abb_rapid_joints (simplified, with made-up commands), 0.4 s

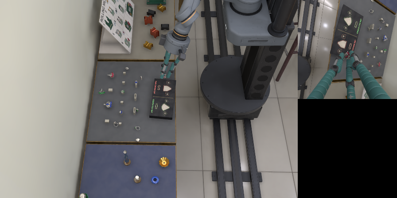R joints 21 -86 30 103 -28 30 109, 451 360 69, 30 28 -91, 51 76 40, 23. Torso joints 623. Base. Camera 470 1315 1345, 3 -54 -84, -100 -1 -3
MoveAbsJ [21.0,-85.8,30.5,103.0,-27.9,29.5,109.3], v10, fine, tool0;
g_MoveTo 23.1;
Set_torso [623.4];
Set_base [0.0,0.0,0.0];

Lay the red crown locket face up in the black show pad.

MoveAbsJ [5.8,-68.5,38.5,83.2,-19.9,58.7,128.6], v200, fine, tool0;
g_MoveTo 16.9;
